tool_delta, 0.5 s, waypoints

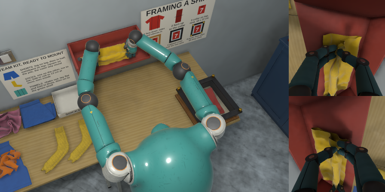R -85 1126 1148, -21 88 42, 38 47 -80, 0, tips 0 -6 142, 12 8 145, -12 8 145. L -293 1129 1071, -18 89 42, -36 -46 81, 0, tips 0 8 143, 12 -8 145, -12 -8 145. Base. Camera 1491, 1 81 59, 100 -1 0

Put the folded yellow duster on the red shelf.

R494512502494500500500t500516491i500485492m500484493 L507488502505500500500t500482490i500516492m500514493 B500500500
